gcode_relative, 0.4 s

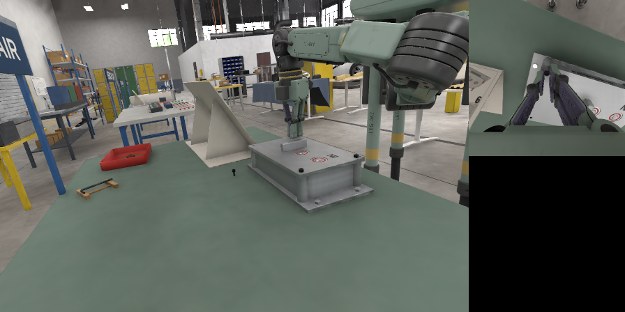R 457 -223 952, 0 0 -100, 8 100 0, 9. Base. Camera 1070 247 1139, -60 -74 -30, -75 65 -12

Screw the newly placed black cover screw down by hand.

G91 G1 X-3.4 Y-4.7 Z-0.1 A-0.1 B-0.2 C-51.3 S0.0
